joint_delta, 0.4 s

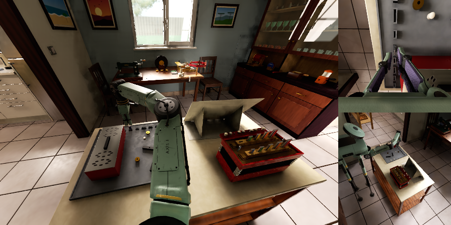R joints 14 104 -98 62 -74 90 132, 848 182 87, 0 0 -100, -100 -7 0, 14. Torso joints 615. Base. Camera 243 -11 571, 81 -11 -58, -13 -99 0

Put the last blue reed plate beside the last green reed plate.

R504482488515489477510500 B500500500
